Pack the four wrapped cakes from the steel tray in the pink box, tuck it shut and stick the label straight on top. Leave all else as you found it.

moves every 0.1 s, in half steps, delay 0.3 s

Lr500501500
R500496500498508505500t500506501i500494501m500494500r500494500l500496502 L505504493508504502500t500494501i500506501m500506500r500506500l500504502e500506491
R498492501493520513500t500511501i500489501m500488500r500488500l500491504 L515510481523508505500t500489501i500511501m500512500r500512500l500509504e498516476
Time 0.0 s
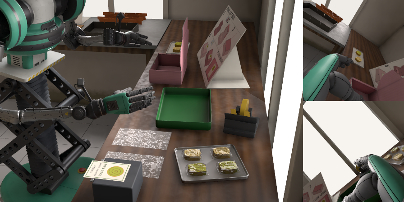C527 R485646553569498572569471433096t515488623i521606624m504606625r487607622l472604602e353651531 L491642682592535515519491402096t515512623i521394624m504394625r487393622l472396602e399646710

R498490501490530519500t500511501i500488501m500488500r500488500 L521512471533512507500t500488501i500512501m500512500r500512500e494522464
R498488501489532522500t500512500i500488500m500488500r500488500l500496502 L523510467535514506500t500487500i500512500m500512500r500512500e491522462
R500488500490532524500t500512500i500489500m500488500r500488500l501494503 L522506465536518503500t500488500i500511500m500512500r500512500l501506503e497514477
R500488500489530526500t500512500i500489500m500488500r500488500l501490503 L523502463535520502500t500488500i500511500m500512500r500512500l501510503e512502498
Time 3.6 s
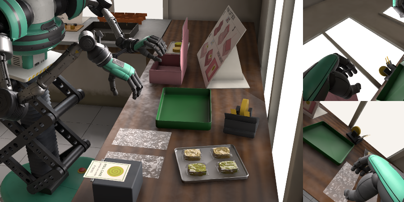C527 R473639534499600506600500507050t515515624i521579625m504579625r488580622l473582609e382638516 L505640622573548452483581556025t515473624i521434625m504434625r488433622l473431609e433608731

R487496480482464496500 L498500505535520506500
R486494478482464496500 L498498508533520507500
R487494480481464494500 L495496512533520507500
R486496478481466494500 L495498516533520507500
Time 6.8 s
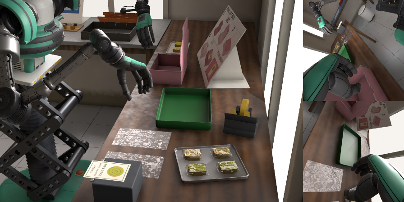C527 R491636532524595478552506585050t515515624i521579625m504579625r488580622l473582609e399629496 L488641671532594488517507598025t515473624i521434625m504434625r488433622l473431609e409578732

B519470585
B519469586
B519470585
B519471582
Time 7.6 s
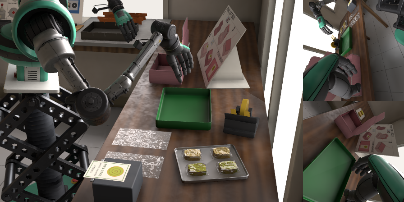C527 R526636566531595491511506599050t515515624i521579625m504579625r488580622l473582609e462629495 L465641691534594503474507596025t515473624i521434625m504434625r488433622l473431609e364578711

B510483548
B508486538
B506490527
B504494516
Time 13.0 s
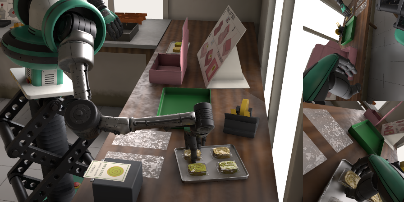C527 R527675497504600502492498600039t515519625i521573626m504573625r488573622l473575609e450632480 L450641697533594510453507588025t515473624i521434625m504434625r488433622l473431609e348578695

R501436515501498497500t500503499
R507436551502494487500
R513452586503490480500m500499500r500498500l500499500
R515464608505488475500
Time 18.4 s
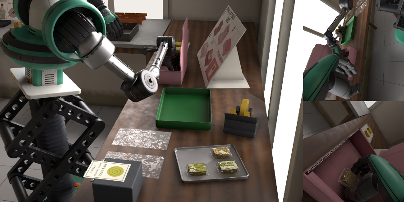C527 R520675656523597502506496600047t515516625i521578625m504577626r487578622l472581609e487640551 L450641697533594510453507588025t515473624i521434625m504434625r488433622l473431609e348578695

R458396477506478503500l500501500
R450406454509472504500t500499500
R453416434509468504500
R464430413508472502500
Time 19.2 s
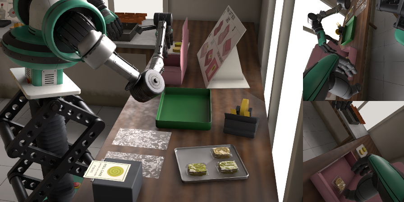C527 R509640638518597517480487597050t515514625i521579625m504579626r487580622l472582609e493636536 L450641697533594510453507588025t515473624i521434625m504434625r488433622l473431609e348578695

R516488382497494499500
R520496382497496499500
R525500382496498497500
R529506382496500497500e457476403
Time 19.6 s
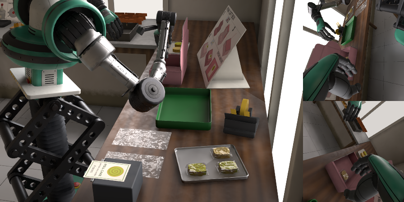C527 R510635617518597519473486595050t515514625i521579625m504579626r487580622l472582609e491634515 L450641697533594510453507588025t515473624i521434625m504434625r488433622l473431609e348578695

R530508384495502498500e450478416
R534512386495502498500e445482428
R534514386494502497500e443488440
R537520387494504497500
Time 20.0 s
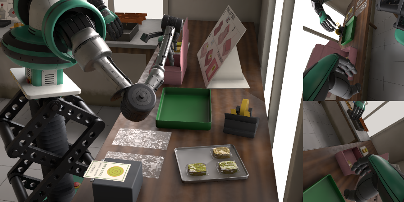C527 R516636591520596518472488595050t515514625i521579625m504579626r487580622l472582609e482630495 L450641697533594510453507588025t515473624i521434625m504434625r488433622l473431609e348578695

R538520389494506497500
R539520388494506497500
R539522388492506498500
R542526389492508498500
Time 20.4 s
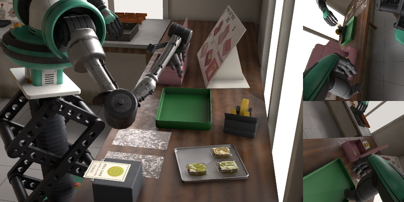C527 R522638571522596515473491596050t515514625i521579625m504579626r487580622l472582609e470629485 L450641697533594510453507588025t515473624i521434625m504434625r488433622l473431609e348578695

R543526390492508498500
R543528390493508495500
R543528390493510495500
R543530390491510496500
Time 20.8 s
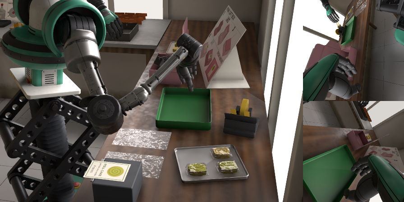C527 R530643549525596510478495597050t515514625i521579625m504579626r487580622l472582609e462631482 L450641697533594510453507588025t515473624i521434625m504434625r488433622l473431609e348578695

R544532392492510498500
R544534392491510496500
R545534394493510495500
R545532394491510496500
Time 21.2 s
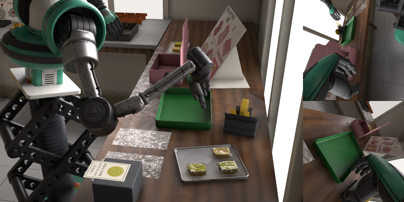C527 R539648527528596504483500599050t515514625i521579625m504579626r487580622l472582609e459631481 L450641697533594510453507588025t515473624i521434625m504434625r488433622l473431609e348578695

R543530399491510496500
R528520435
R511508474
hold
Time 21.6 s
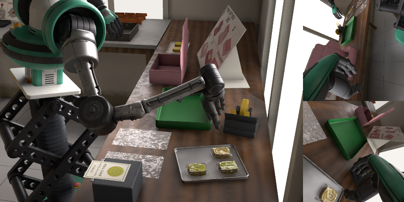C527 R549656503531595497491506599050t515514625i521579625m504579626r487580622l472582609e461628480 L450641697533594510453507588025t515473624i521434625m504434625r488433622l473431609e348578695

hold
R503530501504500516500
R504558500507500530500
R505568497507500535500
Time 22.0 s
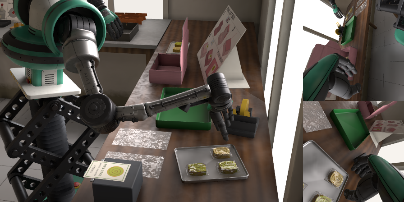C527 R551657499532595496492507599050t515514625i521579625m504579626r487580622l472582609e461627479 L450641697533594510453507588025t515473624i521434625m504434625r488433622l473431609e348578695

R504562498506500528500
R502554499505500522500
R502546499502500517500
R500526500
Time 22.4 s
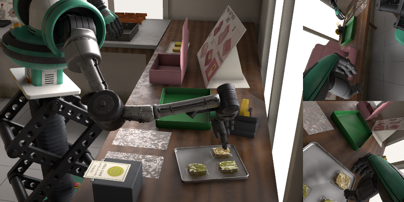C527 R551669499511599501491500600050t515514625i521579625m504579626r487580622l472582609e470625481 L451641697533594510453506588025t515473624i521434625m504434625r488433622l473431609e348578695

R500510500
hold
hold
Rt500505500i500495500m500494500r500495500l500496500
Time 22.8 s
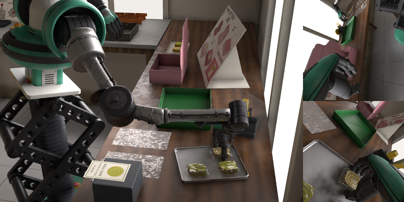C527 R551676499503600502491499600050t515514625i521579625m504579626r487580622l472582609e474624483 L450641697533594510453507588025t515473624i521434625m504434625r488433622l473431609e348578695

hold
Rt500505500i500495500m500494500r500495500l500496500
Rt500505500i500495500m500496500r500496500l500496500
Rt500501500i500499500m500499500r500496500l500495500
Rt500502500i500499500m500499500r500493500l500493500
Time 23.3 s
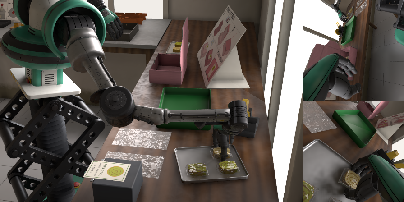C527 R551676499504600502491499600041t515518625i521575625m504574626r487575622l472578609e473624483 L450641697533594510453507588025t515473624i521434625m504434625r488433622l473431609e348578695

R499482503i500499500m500498500r500494500l500494500
R498448505
R489424522502498499500t500503499m500498499r500497500l500498500
R476420552504496498500l500498500
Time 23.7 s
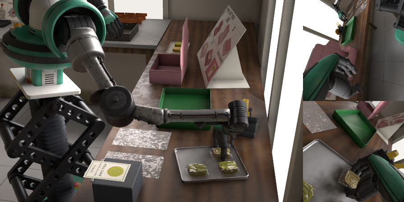C527 R551675499503600502491499600039t515519625i521573626m504573626r487570622l472571609e473624483 L450641697533594510453507588025t515473624i521434625m504434625r488433622l473431609e348578695

R464426576505494497500i500498500e472508490
R461428587504494495500m500499500
R459432588505494497500
R460434590507494496500
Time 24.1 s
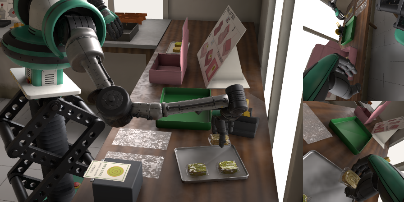C527 R547659509505600504489497599037t515520624i521572626m504571625r487567622l472568609e470624481 L450641697533594510453507588025t515473624i521434625m504434625r488433622l473431609e348578695

R460434590507494496500
R461436592505494497500
R462438593505494497500
R461442596507494496500
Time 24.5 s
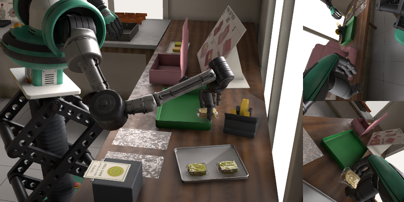C527 R538646527509599507484495599036t515520624i521571626m504570625r487567622l472568609e467626481 L450641697533594510453507588025t515473624i521434625m504434625r488433622l473431609e348578695

R461444596506496494500
R462444598506496494500e529482503
R463446600505496497500
R461452601505496497500
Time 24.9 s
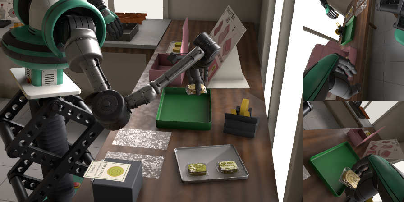C527 R531635544511599510481492598036t515520624i521571626m504570625r487566622l472567609e470626482 L450641697533594510453506588025t515473624i521434625m504434625r488433622l473431609e348578695

R463456604507496496500
R464458606506498494500
R467462607506498494500
R468468608e562470539
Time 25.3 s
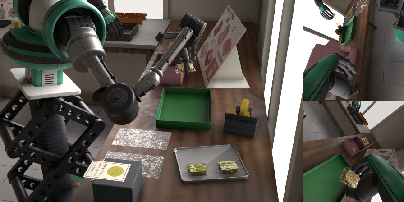C527 R523624567513598513477490597036t515520624i521571626m504570625r487566622l472567609e479619483 L450641697533594511453506588025t515473624i521434625m504434625r488433622l473431609e348578695

R471474611505500497500e564500568
R474480616505502497500e565520590
R476488620504502495500e560526602
R478496619504504495500e550526609
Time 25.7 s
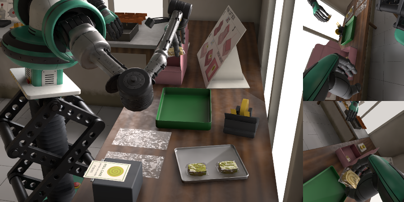C527 R516617589516598515476489597036t515520624i521571626m504570625r487566622l472567609e491613491 L450641697533594511453506588025t515473624i521434625m504434625r488433622l473431609e348578695

R484504618504506495500
R489514618503508496500
R493526617501508497500
R499534616501510497500
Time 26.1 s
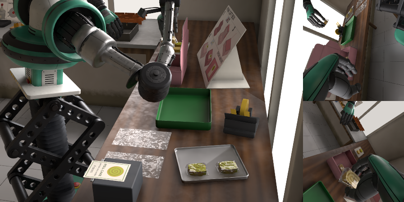C527 R511616610518597516478488597036t515520624i521571626m504570625r487566622l472567609e502617513 L450641697533594510453506588025t515473624i521434625m504434625r488433622l473431609e348578695

R506544613498512496500
R512552610498512496500
R518560604499512498500
R524566599497514499500
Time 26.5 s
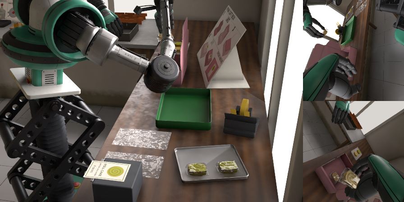C527 R510621633520597514484489598036t515520624i521571626m504570625r487566622l472567609e505620534 L450641697533594511453506588025t515473624i521434625m504434625r488433622l473431609e348578695

R530572593496516497500
R533576591496516497500
R537580585495516498500
R541582580495518498500
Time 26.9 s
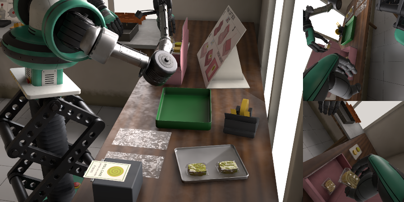C527 R514634654521597510492492599036t515520624i521571626m504570625r487566622l472567609e502621551 L450641697533594511453506588025t515473624i521434625m504434625r488433622l473431609e348578695

R535566561496514497500
R519536531
R508510507
hold
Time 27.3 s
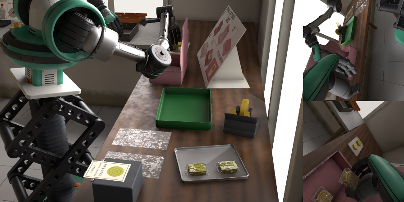C527 R521649670522598503504496600036t515520624i521571626m504570625r487566622l472567609e497621565 L450641697533594511453506588025t515473624i521434625m504434625r488433622l473431609e348578695

hold
hold
R503540501
R502576499
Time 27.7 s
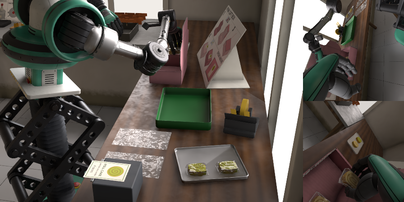C527 R522652672523597502505496600036t515520624i521571626m504570625r487566622l472567609e497621566 L450641697533594511453506588025t515473624i521434625m504434625r488433622l473431609e348578695

R504592495
R508578498
R508566498500502500500
R502552499
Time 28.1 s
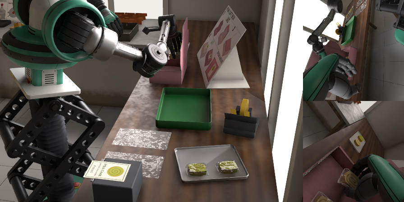C527 R523664672523597502505496600036t515520624i521571626m504570625r487566622l472567609e494625565 L450641697533594510453507588025t515473624i521434625m504434625r488433622l473431609e348578695

R500528500500500500500t500501500i500501500m500501500r500502500l500503500
Rt500498500i500504500m500505500r500508500l500509500
Rt500496500i500506500m500507500r500510500l500512500
Rm500506500r500509499
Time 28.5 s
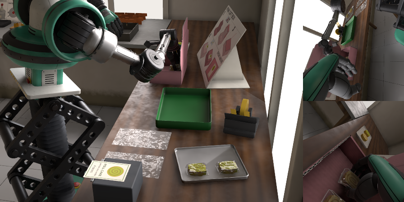C527 R523674672523597502506497600036t515520624i521571626m504570625r487566622l472568609e492628566 L450641697533594510453507588025t515473624i521434625m504434625r488433622l473431609e348578695

hold
hold
Rr500501500
hold
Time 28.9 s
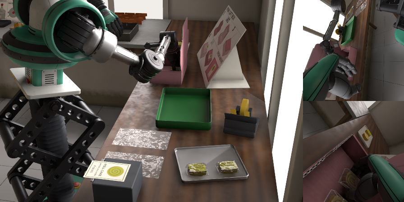C527 R523675672523597502506497600045t515517624i521577626m504577625r487577622l472579610e492628566 L450641697533594510453507588025t515473624i521434625m504434625r488433622l473431609e348578695

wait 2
R499454498
R497410495t500498501i500502500m500502500r500502500l500502500
R483388477503496501500e531476474
R467402456503492505500t500499500m500501500
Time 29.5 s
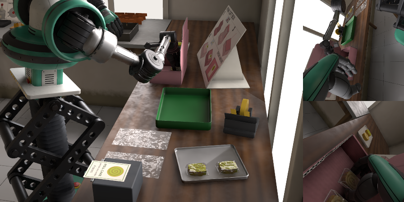C527 R523672672523597502506497600047t515516624i521577626m504578625r487578621l472580609e492627565 L450641697533594510453507588025t515473624i521434625m504434625r488433622l473431609e348578695

R457414437504490507500
R456422426504488507500
R457430416504488507500
R462434409504488507500
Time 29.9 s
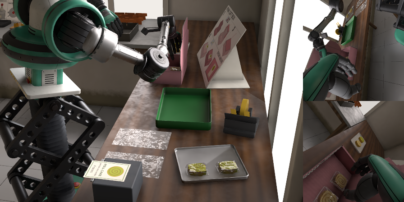C527 R518652665521598506501494600050t515514624i521579626m504579625r487580621l472582609e498625557 L450641697533594510453507588025t515473624i521434625m504434625r488433622l473431609e348578695

R469442401504488507500
R478450396504486507500
R488462390504488507500
R497470386503488505500
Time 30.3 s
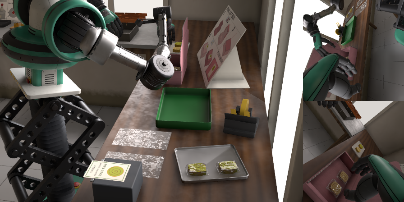C527 R510638647517598511494490599050t515514624i521579626m504579625r487580621l472582609e501625541 L450641697533594510453507588025t515473624i521434625m504434625r488433622l473431609e348578695

R505480383500490504500
R511488382500490504500
R519498383500492504500
R523506383501494502500
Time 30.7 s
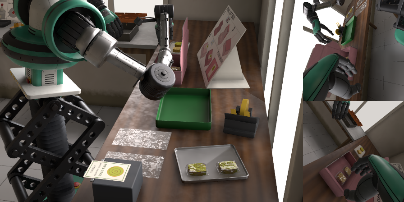C527 R509631625513598515486487598050t515514624i521579626m504579625r487580621l472582609e500624520 L450641697533594510453507588025t515473624i521434625m504434625r488433622l473431609e348578695

R528512385500496500500
R529516389498496501500
R526516409498496501500e455432413
R520514428e464430433
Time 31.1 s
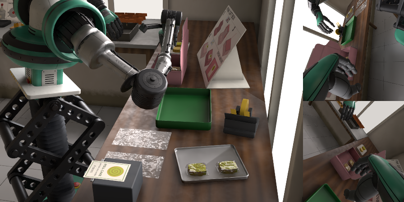C527 R514632598511598517481485597050t515514624i521579626m504579625r487580621l472582609e492617495 L450641697533594510453507588025t515473624i521434625m504434625r488433622l473431609e348578695

R519514439e471420447
R517514443497498499500e470444457
R519512442e464496472
R517516439e456546483
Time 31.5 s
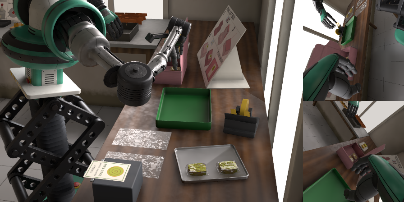C527 R518635585511598517480486597050t515514624i521579626m504579625r487580621l472582609e484603480 L450641697533594510453507588025t515473624i521434625m504434625r488433622l473431609e348578695

R519516435499500498500e457556492
R522520422496500497500
R526526406495500496500
R529530393495502496500
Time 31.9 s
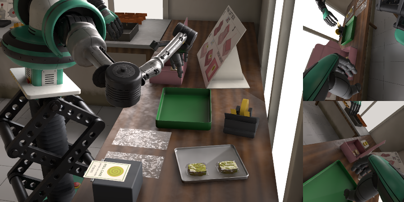C527 R522638573512598517479486597050t515514624i521579626m504579625r487580621l472582609e476607476 L450641697533594510453507588025t515473624i521434625m504434625r488433622l473431609e348578695

R527532390495502496500
R526532388494502497500
R524532389494504497500e456518494
R521530391493504495500
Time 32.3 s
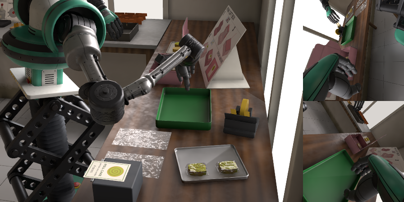C527 R527643553515598515479488597050t515514624i521579626m504579625r487580621l472582609e464619475 L450641697533594510453507588025t515473624i521434625m504434625r488433622l473431609e348578695

R517530388493504495500
R512528387492504493500
R509528386492506493500
R503526387492506493500
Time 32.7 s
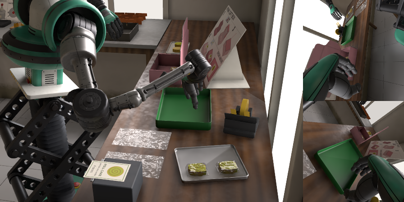C527 R532650527520597510481493598050t515514624i521579626m504579625r487580621l472582609e455623474 L450641697533594510453507588025t515473624i521434625m504434625r488433622l473431609e348578695

R498522387492508493500
R493520386491508491500e468500495
R488516386489508492500
R482514387489508492500
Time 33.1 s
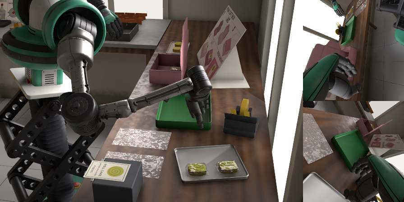C527 R533654507525597506485498599050t515514624i521579626m504579625r487580621l472582609e448625474 L450641697533594510453507588025t515473624i521434625m504434625r488433622l473431609e348578695

R477510390491508491500
R479506420493506495500
R489504463
hold
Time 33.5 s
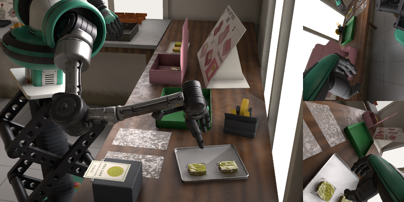C527 R530656483531595498490505599050t515514624i521579626m504579625r487580621l472582609e442625473 L450641697533594510453507588025t515473624i521434625m504434625r488433622l473431609e348578695

hold
hold
hold
R504528500503502514500
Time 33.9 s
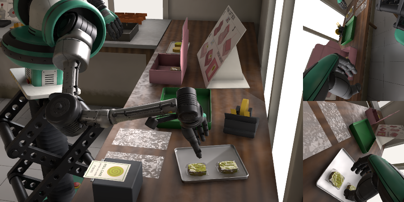C527 R528657478532595496492507599050t515514624i521579626m504579625r487580621l472582609e440624473 L450641697533594510453507588025t515473624i521434625m504434625r488433622l473431609e348578695

R507556501507502530500
R509568500507500535500
R506564499507500530500
R504556500505500522500
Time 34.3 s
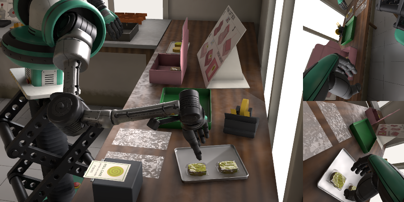C527 R529662479522598498492504600050t515514624i521579626m504579625r487580621l472582609e445623473 L450641697533594510453507588025t515473624i521434625m504434625r488433622l473431609e348578695

R502546499504500516500
R500526500500500509500e516492500
R500510500
hold
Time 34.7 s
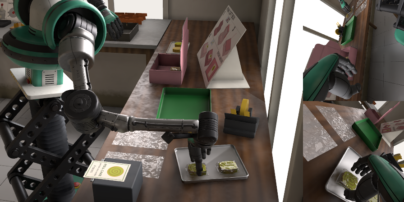C527 R529675478504600502491498600050t515514624i521579626m504579625r487580621l472582609e454622473 L450641697533594510453507588025t515473624i521434625m504434625r488433622l473431609e348578695

hold
Rt500503500i500497500m500497500r500497500l500498500
Rt500505500i500495500m500495500r500495500l500496500
Ri500494500m500495500
